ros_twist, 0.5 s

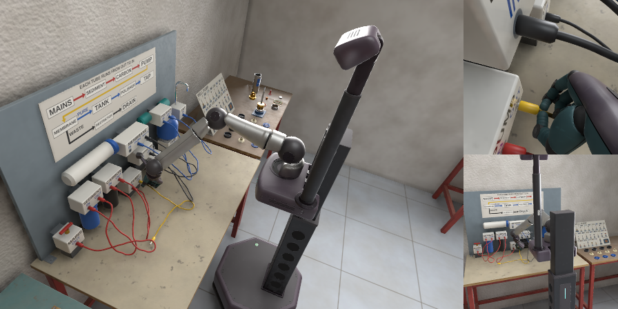R 691 152 47, 45 27 -85, -9 -93 -35, 0, tips 17 43 104, 19 57 106, 7 45 63, -10 43 56, -22 42 51. Base. Camera 44 1063 1161, 19 -76 -62, -93 -35 14

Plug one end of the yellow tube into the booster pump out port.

twist: {linear: {x: 0.000, y: 0.002, z: -0.004}, angular: {x: 0.00, y: 0.00, z: 0.00}}
gripper: {position: 0.000}
thumb: {thumb_x: 0.000, thumb_y: 0.000, thumb_z: 0.000}
index: {index_x: 0.000, index_y: 0.000, index_z: 0.000}
middle: {middle_x: 0.000, middle_y: 0.000, middle_z: 0.000}
ring: {ring_x: 0.000, ring_y: 0.000, ring_z: 0.000}
little: {little_x: 0.000, little_y: 0.000, little_z: 0.000}
cmd_vel: {linear: {x: 0.000, y: 0.000}, angular: {z: 0.000}}
